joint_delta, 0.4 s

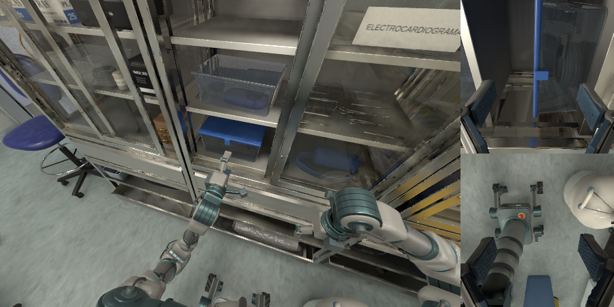R joints 95 46 -56 130 -68 115 -91, 338 -179 1037, 0 1 -100, 0 -100 -1, 96. L joints 31 8 -22 140 -15 -76 -70, 536 144 1072, 100 -4 -1, -1 1 -100, 96. Torso joints 272. Base. Head 16 47. Camera 131 21 1575, 65 19 -73, 27 -96 0

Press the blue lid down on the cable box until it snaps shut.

done
